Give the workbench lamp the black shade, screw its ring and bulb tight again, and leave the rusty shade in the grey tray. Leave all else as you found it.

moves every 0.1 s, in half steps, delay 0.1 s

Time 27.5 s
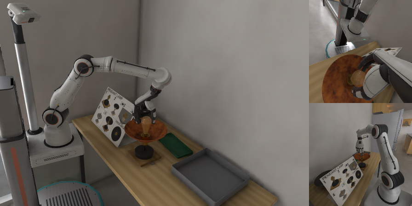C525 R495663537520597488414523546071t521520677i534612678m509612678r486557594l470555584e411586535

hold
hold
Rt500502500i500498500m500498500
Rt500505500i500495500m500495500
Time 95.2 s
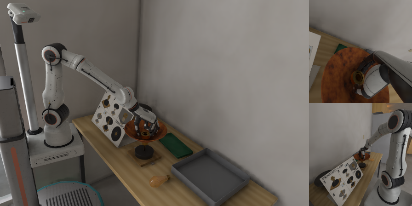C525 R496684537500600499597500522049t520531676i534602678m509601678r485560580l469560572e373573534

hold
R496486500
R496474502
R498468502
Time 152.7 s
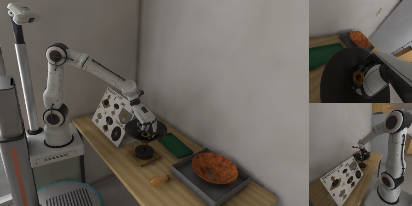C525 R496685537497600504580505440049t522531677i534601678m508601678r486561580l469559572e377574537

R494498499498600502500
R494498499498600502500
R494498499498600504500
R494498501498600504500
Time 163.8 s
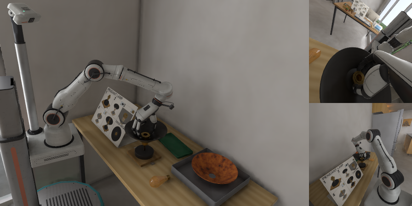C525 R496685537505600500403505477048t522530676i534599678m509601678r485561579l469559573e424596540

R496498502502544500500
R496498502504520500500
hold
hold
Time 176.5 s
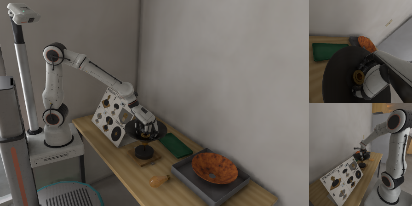C525 R496686537497600500595503470067t521522677i534611678m509611678r486557594l470555585e373573536

R500498498504468498500
R500498498502470500500
R498498498502470500500
R500500500502470500500
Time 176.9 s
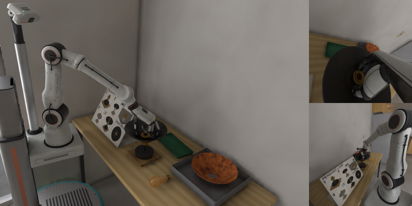C525 R496686537498600499600502498067t521522677i534611678m509611678r486557594l470555585e373573535

R500500500502468498500
R500500500502466500500
R498498498502464500500
R500498498502464500500
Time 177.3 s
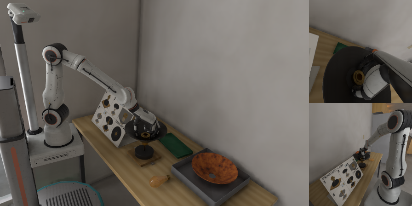C525 R496686537498600499598502520067t521522677i534611678m509611678r486557594l470555585e375573534

R500500500504462500500
R500500500504462500500
R498498500502456500500
R498498500502440500500
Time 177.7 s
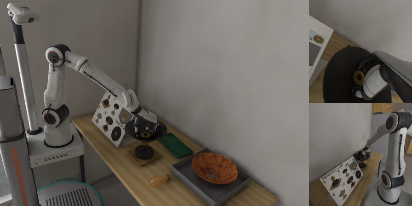C525 R496686537499600499588501548067t521522677i534611678m509611678r486557594l470555585e379574533

R500500498504430502500
R500502498504422502500
R500502498502410502500
R500500498502414502500
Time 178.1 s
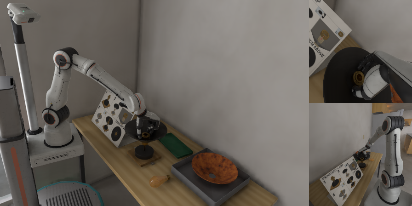C525 R496686537501600499545500589067t521522677i534611678m509611678r486557594l470555585e396579528

R500500498502434504500
R498500500503460506500
R498500500500484504500
hold
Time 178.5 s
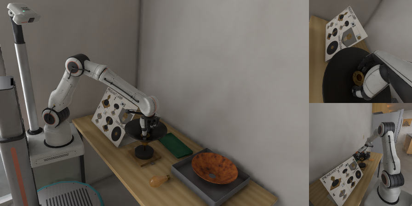C525 R496686537501600500504500600067t521522677i534611678m509611678r486557594l470555585e406584526

hold
R496500500500500502500
hold
hold
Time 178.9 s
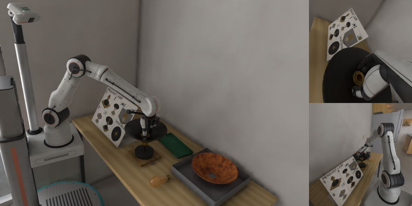C525 R496686537500600500504500600067t521522677i534611678m509611678r486557594l470555585e407584526

hold
Rt500503500i500497500m500497500
Rt500505500i500495500m500495500
Rt500505500m500495500
Rt500505500i500495500m500495500
Rt500504500i500495500m500495500
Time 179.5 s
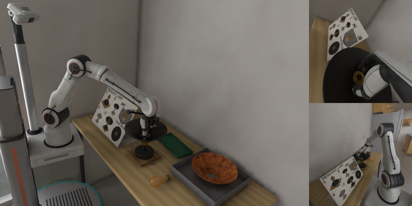C525 R496686537500600500504500600057t522527677i534606678m509605678r486557594l470555585e407584526

Rt500504500i500495500m500495500
Rt500499500i500495500m500499500
Ri500495500
Rt500506499i499498500m500497499r500500499
Rt501517497i499495499m499492498r500500496l500501497
Rt502526495i498491498m499488497l501500496
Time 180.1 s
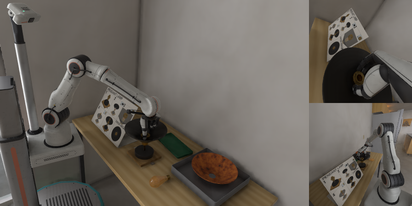C525 R496686537500600500504500600051t521529677i534600678m509602678r486557594l470555584e407584526

Rt502526494i499489497m499487496r500500496l501501496
R500498500500504500500t502526494i499488497m500486496r500500496l501501496
R500498500500522500500r500500496
R498498500500546500500r500501496l500501497
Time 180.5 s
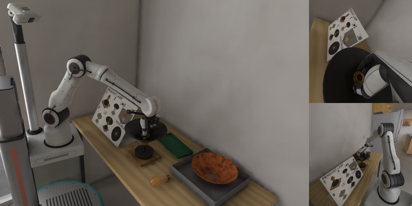C525 R496686537499600500507500600048t522531677i534600678m509601678r486557588l470557579e405583526

R498498500498572498500t501526494r500501496l500501497
R498498500498592498500
R496498500500590498500r500501496l500501497
R496498498498578496500
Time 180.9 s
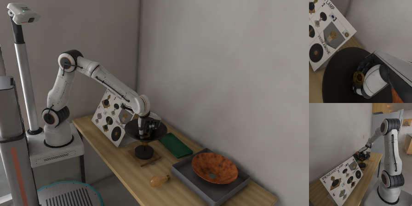C525 R496686537498600500560501580048t521531677i534599678m509601678r486558584l470558575e389576529

R496498498498570496500
R496498498498556498500r499502498l500501498
R496498498498542498500
R496498498496534498500
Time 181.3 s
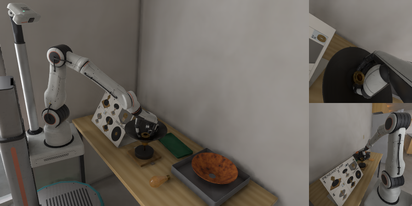C525 R496686537499600501589500546048t521531676i534600678m509602678r486559581l469559573e380574533

R496498498496534500500
R496500498498534500500
R496500498498534500500
R496498498498532500500
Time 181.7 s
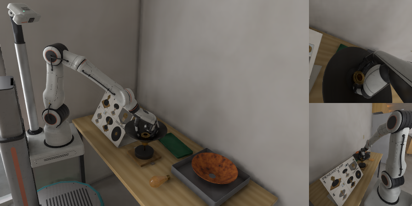C525 R496686537500600501598500518048t522532676i534600678m509602678r486560580l469560572e373573535

R496500498498530500500
R496500498498530502500
R496498496498530502500
R496498496498528500500
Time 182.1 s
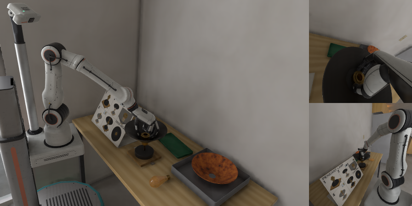C525 R496686537500600501600500494048t522532676i535600678m509602678r486560580l469560572e372573535

R496500498498528500500
R496498498498530502500
R496498498498534502500
R496500498498544502500
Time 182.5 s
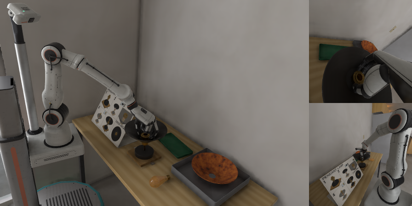C525 R496686537500600501596500472048t522532677i535600678m509602678r486560580l469560572e372573536

R496498496498552502500
R496498496498554502500
R496498496498554500500t500524494i497486497r500501499
R496498498498554502500
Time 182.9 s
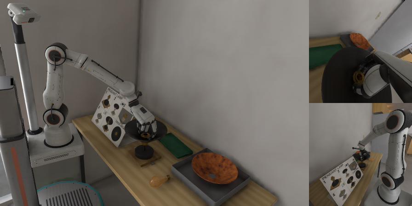C525 R496686537501600501582500442048t523532677i535600678m509602678r486560580l469560572e376573537

R496498498498554502500
R494498497498556502500
R494498497498556504500
R494498497498554504500
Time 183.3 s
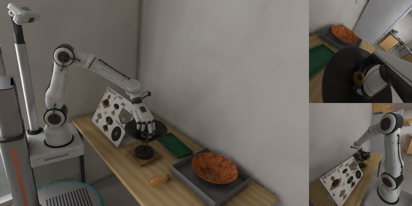C525 R497686538502600501548500412048t519532676i535600678m509602678r486561579l469560572e387576541

R492498497500542502500t507524495i497487497
R494498499500524502500
Rt511525495
R496498498
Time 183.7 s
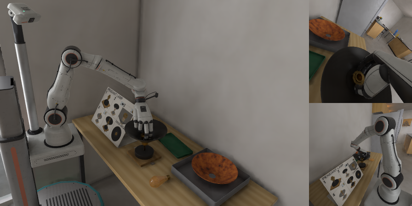C525 R496686537501600500526500404048t515531676i535600678m509601678r486561579l469560572e392577543

hold
Rt507514498i498493499m499492498
Rt500501500i500499500m500499500
Rt500499500i500501500m500501500
R496498500500502500500t500499500i500501500m500502500
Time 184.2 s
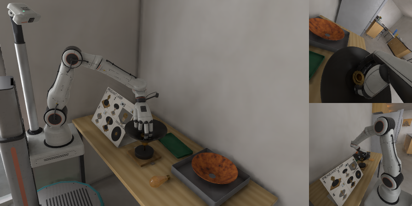C525 R496686537500600500526500403051t515529676i535601678m510602679r486561579l469560572e392578543

R496498500500500500500t500499500i500502500m500502500
Rt500498500i500502500m500502500
R498490498t502493500i499508500m500507500r500499502l500499502
R500472498t504490500i498513499m500510499r500497509l501497508
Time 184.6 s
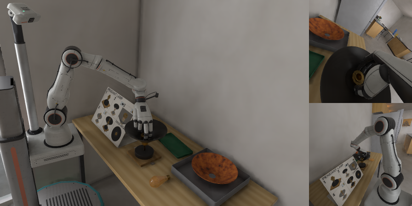C525 R496686537500600500526500403055t515528676i535604678m510605679r486561579l469560572e392577543

R500456498t505492500i499509499r500498506l501498505
R498452496r500496506l501498508
R496446484502496498500t502499500r500497505l501499506
R494436460503490492500
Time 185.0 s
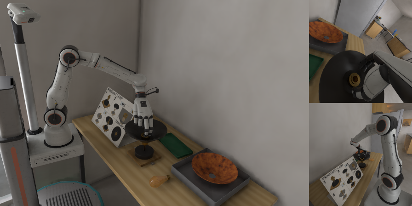C525 R496675536501600500527500404074t520519676i534614677m510614678r486556589l469556582e387576541

R489434435506484483500r500500503
R486442415507482477500t501500500r500501502l500500501
R487456401509480475500r500501502
R488470393509482475500r500501502
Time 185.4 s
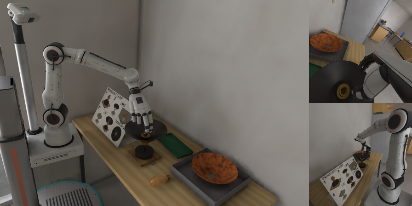C525 R495664522513599506538501408074t521519676i534614677m510614678r486556592l469556584e373573536

R490484392511484477500
R492496392511486477500
R492504398510488479500
R495508418506492481500
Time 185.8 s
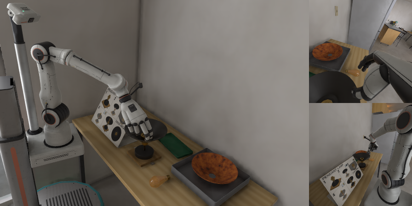C525 R494661497529594520552502414074t521519676i534614677m510614678r486557594l469556584e359573537

R499512438504496485500
R500516444505496487500
R502518447505496487500
R503522453505498489500
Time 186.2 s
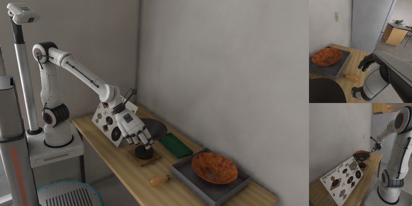C525 R495664485537589526556501417074t521519676i534614677m510614678r486557594l469556584e362573536

R501526460505498491500
R502526462505498491500
R502526462505498489500
R506528465505498489500
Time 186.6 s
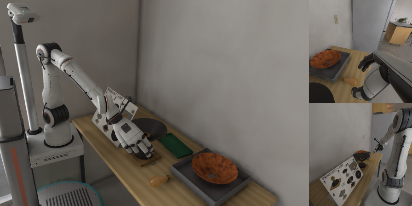C525 R496669476542586530558501419074t521519676i534615677m510614678r486557594l469556584e369573533

R507534473507498491500
R507538475507498491500
R507538475505498489500
R509540477505498489500
